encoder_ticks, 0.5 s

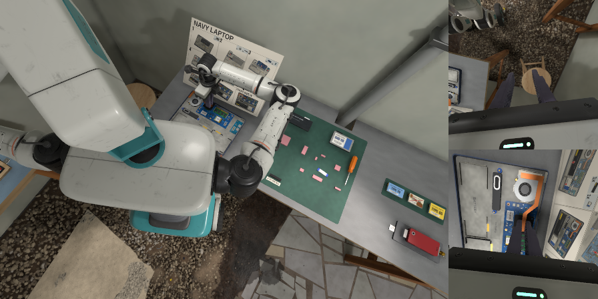R joints 79 26 -89 96 -100 87 5, 450 -82 54, -1 1 -100, 91 -42 -1, 8. L joints 83 86 -66 120 99 -105 -145, 340 401 216, 0 0 -100, -1 100 0, 42. Torso joints 385. Base. Camera -73 -191 940, 33 1 -95, 12 -99 3
2943,2346,1035,3140,911,3035,2100,8,2996,3027,1301,3408,3169,850,397,42,385,0,0,2048

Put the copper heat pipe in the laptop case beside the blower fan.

2928,2327,1026,3118,895,3019,2099,0,2996,3028,1301,3408,3170,851,396,42,386,0,0,2048
